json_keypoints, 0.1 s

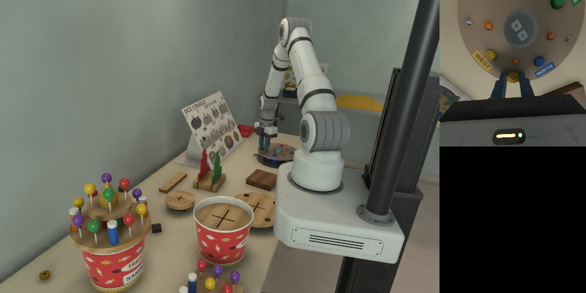R 238 -498 67, 0 0 -100, -72 69 0, 24. Base. Camera 196 877 642, 17 -91 -39, -98 -20 4
{"arm": {"points": [237.4, -498.1, 187.0, 253.6, -513.0, 67.0, 221.8, -482.8, 66.9]}, "base": [0.0, 0.0, 0.000]}

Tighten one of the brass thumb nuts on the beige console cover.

{"arm": {"points": [238.4, -497.6, 187.9, 241.8, -507.1, 67.9, 235.8, -488.0, 67.9]}, "base": [0.0, 0.0, -0.001]}
